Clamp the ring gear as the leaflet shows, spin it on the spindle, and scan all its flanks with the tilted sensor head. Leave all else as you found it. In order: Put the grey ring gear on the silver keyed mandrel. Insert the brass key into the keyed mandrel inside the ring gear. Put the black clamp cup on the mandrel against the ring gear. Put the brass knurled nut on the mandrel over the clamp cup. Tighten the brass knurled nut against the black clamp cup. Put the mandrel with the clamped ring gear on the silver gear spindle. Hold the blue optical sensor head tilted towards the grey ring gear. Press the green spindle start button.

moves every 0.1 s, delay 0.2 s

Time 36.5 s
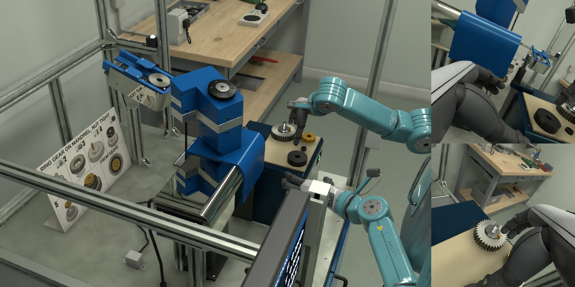C535 R557681521480598505498494600080t515498624i521593626m504594625e635665497 L559688476494538593599511502087t515504625i521402625m504402625e591675360

R500503475499478489500t500508501i500494501m500497500
R500501488t500503500i500498500m500499500
R500500498500498499500t500507500i500496500m500498500
Rt500498499i500501499m500501500
Ri500502500
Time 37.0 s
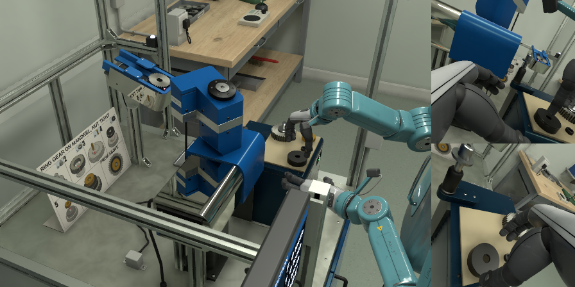C535 R558683508500600500458500591067t515507625i521588626m504589625e635664498 L559688476494538593599511502087t515504625i521402625m504402625e591675360

Rt500496500m500501500
hold
hold
R500502500
R500510500
R500519500
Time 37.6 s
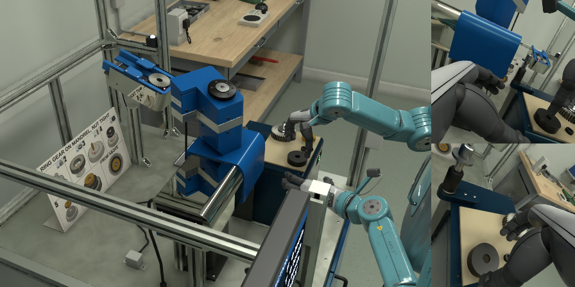C535 R558683508500600500458500591070t515504624i521590626m504590625e635664498 L559688476494538593599511502087t515504625i521402625m504402625e591675360

R500523500
R500522499
R500514500
R500505500
hold
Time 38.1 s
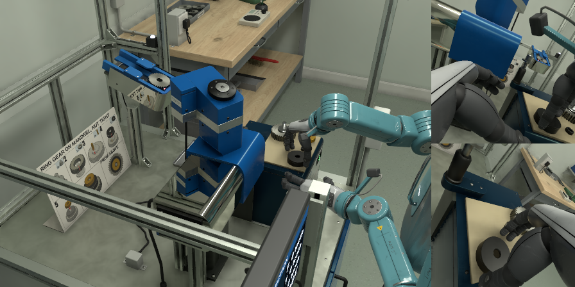C535 R558692508501600500458500591070t515504624i521590626m504590625e637666496 L559688476494538592599511502087t515504625i521402625m504402625e591675360

hold
Rt500506500i500495500m500494500
Rt500511500i500490500m500489500
Rt500512500i500489500m500488500
Rt500510500i500489500m500490500
Rt500505500i500498500m500501500
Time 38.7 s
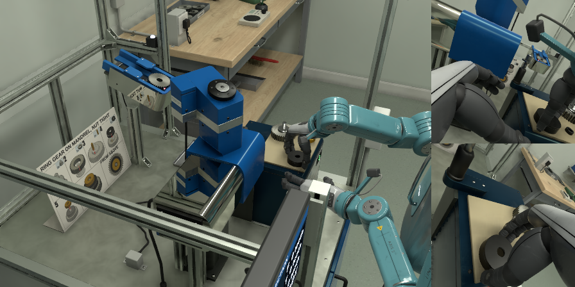C535 R558694508500600500458500591057t515511625i521583626m504582625e638666496 L559688476494538593599511502087t515504625i521402625m504402625e591675360

Rt501516498i500492499m500498499
Rt502528494i500485497m500494498
Rt502528494i500484497m500492498
R500493501t502530493i499478496m500487498
R499481503500499500500e495495508
R497470510500496500500
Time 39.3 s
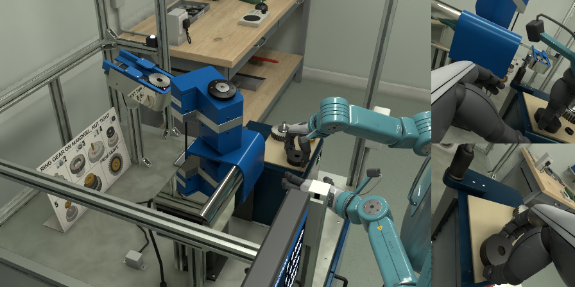C535 R558693508501600500458500591049t516516624i522580625m504580625e638666496 L559688476494538593599511502087t515504625i521402625m504402625e591675360

R496464520500492500500
R494470532500490500500t501528493i500481496m501489497
R491484543500489500500t501527494i500482497m501490498e501484532
R490495549500489500500t501526494i499483497e505483533
R490499550500489500500t501525495m500491498e506485528
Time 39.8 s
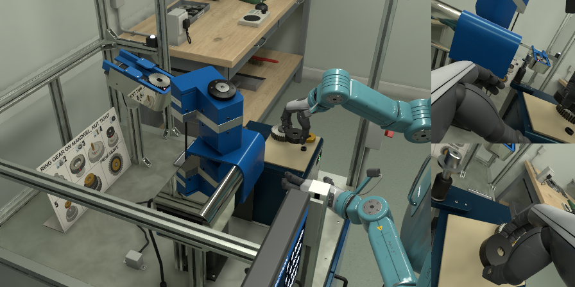C535 R555679521500600501446500584049t516515625i522579625m504578626e636660508 L559688476494537593599511502087t515504625i521402625m504402625e591675360

R492505542500490500500t501524495i499484498
R495513530500492500500i499485497
R497514517
R499508507500498501500
R500502501
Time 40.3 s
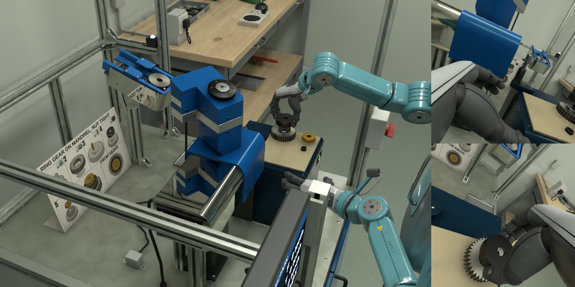C535 R552682539501600500434501575049t515515625i521579625m504579626e638655517 L559688476494538592599511502087t515504625i521402625m504402625e591675360

hold
hold
R499500499501500499500
R499501498502500498500
R500503498502500498500
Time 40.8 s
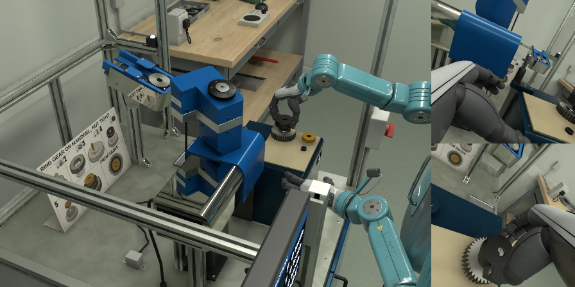C535 R552684540501600501433500574049t515515625i521579625m504579626e639656517 L559688476494538593599511502087t515504625i521402625m504402625e591675360

R500505498
R500506499
R500505500
R500506500
R500506500
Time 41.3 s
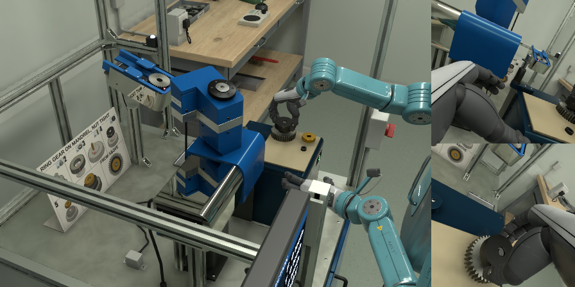C535 R552686540503600503433500574049t515515625i521579625m504579626e638656516 L559688476494538593599511502087t515504625i521402625m504402625e591675360

R500505499
R500505499
hold
hold
R500500500t501526494i500484497m501490497
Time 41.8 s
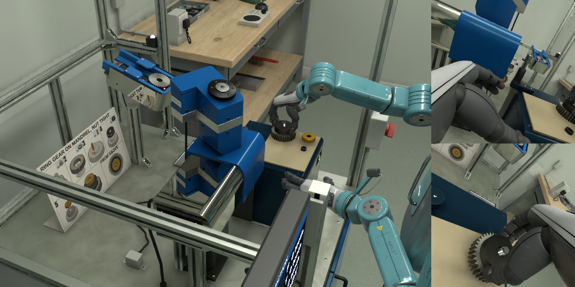C535 R552689540503600503433500574049t515515625i521579625m504578626e639657516 L559688476494538593599511502087t515504625i521402625m504402625e591675360

hold
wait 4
Rt500514498i500491499m500495499
Rt500501500i500499500m500499500
Rt500499500i500501500m500501500
Rt500499500i500502500m500502500
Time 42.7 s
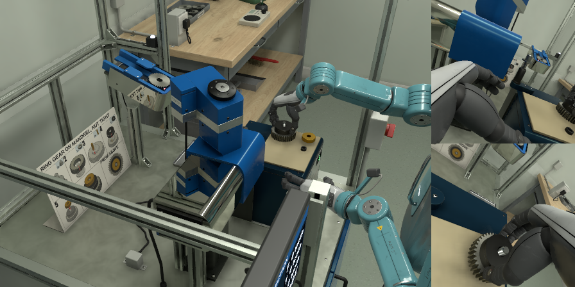C535 R552689540503600503433500574050t515514624i521579625m504579625e639657516 L559688476494538593599511502087t515504625i521402625m504402625e591675360

Rt500499500i500502500m500502500
Rt500498500i500503500m500503500
Rt500492500i500508500m500507500
Rt500493500i500508500
Rt500496500i500504500
hold
R501495500
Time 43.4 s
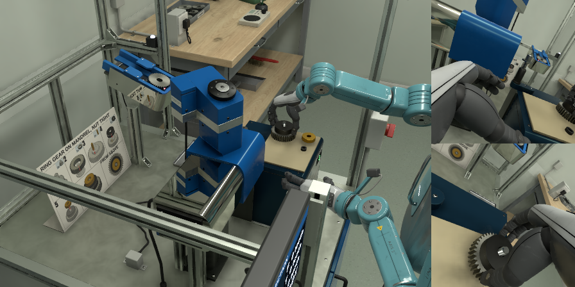C535 R552689539503600503433500574065t515507625i522587625m504586625e639657516 L559688476494538593599511502087t515504625i521402625m504402625e591675360

R502483499499501500500
R510477497499505500500
R525480493499511501500
R538492489499517501500
R543508488499519501500
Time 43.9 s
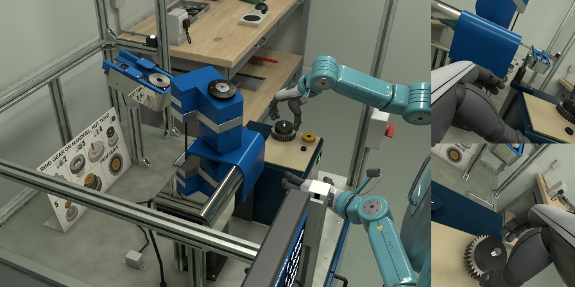C535 R553683539503600502435500576067t515506625i522588625m504587625e639656516 L559688476494538593599511502087t515504625i521402625m504402625e591675360

R534516490499516501500
R518511495
hold
hold
R500501500
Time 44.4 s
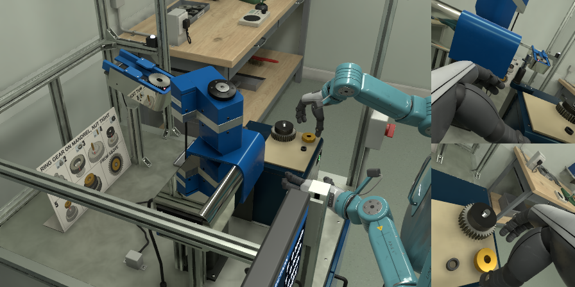C535 R570684534500600500456500590067t515506625i522588625m504587625e649664512 L559688476494538593599511502087t515504625i521402625m504402625e591675360

hold
R500501500t500502500i500497500m500498500
R500508500t500505500i500494500m500495500
R500516500
R500520500t500504500i500496500m500496500
R500520500t500503500m500499500
